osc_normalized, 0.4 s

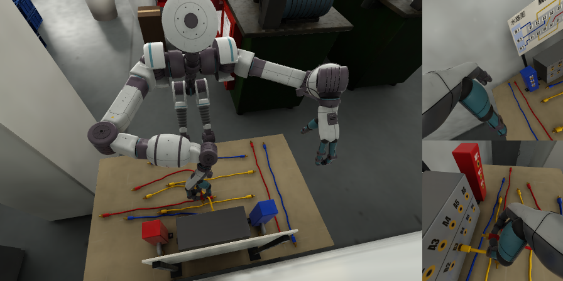R 761 -55 92, 49 29 -82, -7 -93 -37, 2, tips 24 41 133, 28 70 135, 9 56 78. L 737 384 416, 0 0 -100, -100 0 0, 119, tips 22 14 152, 30 -130 154, 6 -130 154. Base. Camera 1072 -98 1069, -54 13 -83, 19 98 3

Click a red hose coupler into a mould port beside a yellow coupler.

[0.231, -0.021, -0.128, -0.001, 0.001, -0.026, 1.00, 0.000, 0.000, 0.000, 0.000, 0.000, 0.000, 0.000, 0.000, 0.000, 0.000, 0.000, 0.000, 0.000, 0.000, 0.000, -1.00, 0.000, 0.000, 0.000, 0.000, 0.000, 0.000, 0.000, 0.000, 0.000, 0.000, 0.000, 0.000]
